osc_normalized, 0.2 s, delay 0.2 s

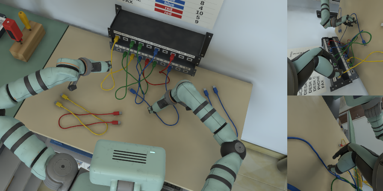R 508 32 45, 24 33 -91, -80 59 0, 13, tips 13 21 104, 13 57 105, 6 36 62. L 532 266 244, 63 22 -74, -33 94 0, 14, tips 13 -21 104, 13 -57 105, 6 -37 62. Base. Camera 20 -52 1219, 41 11 -91, 33 -94 3

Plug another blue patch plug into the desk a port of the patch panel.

[0.009, 0.005, -0.021, 0.000, 0.000, 0.000, 0.67, 0.000, 0.000, 0.000, 0.000, 0.000, 0.000, 0.000, 0.000, 0.000, 0.000, 0.000, 0.000, 0.000, 0.000, 0.000, 0.66, 0.000, 0.000, 0.000, 0.000, 0.000, 0.000, 0.000, 0.000, 0.000, 0.000, 0.000, 0.000]
